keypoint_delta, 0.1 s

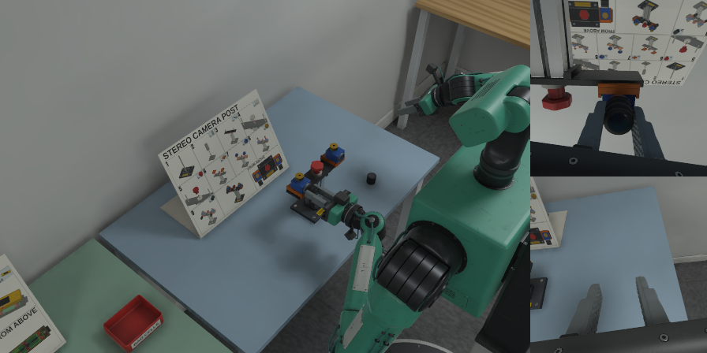R 441 1186 1466, -60 67 44, 59 1 81, 40. L 136 1270 1182, -76 0 65, -64 -15 -75, 29. Base. Camera 1444, 0 71 70, 100 0 0

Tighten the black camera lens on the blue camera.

R501500500 L501499499511486515488514487 B500500500
